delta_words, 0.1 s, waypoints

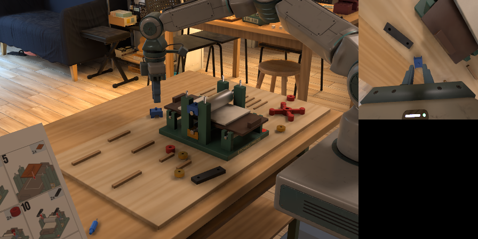R -79 537 1318, 0 100 0, 18 0 -98, 22. Base. Camera 615, -1 42 91, 100 2 0

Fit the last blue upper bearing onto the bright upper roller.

R left 2 down 24 near 1 tipaway 0 B500500500
